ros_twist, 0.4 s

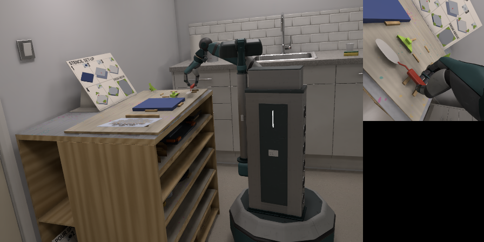R 15 487 904, 16 -8 -98, -28 95 -12, 13, tips 16 35 123, 21 64 125, 4 63 125. Base. Camera -1631 -323 1227, 84 47 -28, 46 -88 -9

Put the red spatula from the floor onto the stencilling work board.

twist: {linear: {x: -0.001, y: -0.003, z: -0.038}, angular: {x: 0.05, y: -0.02, z: 0.05}}
gripper: {position: 0.000}
thumb: {thumb_x: 0.000, thumb_y: 0.000, thumb_z: 0.000}
index: {index_x: 0.000, index_y: 0.000, index_z: 0.000}
middle: {middle_x: 0.000, middle_y: 0.000, middle_z: 0.000}
cmd_vel: {linear: {x: 0.000, y: 0.000}, angular: {z: 0.000}}
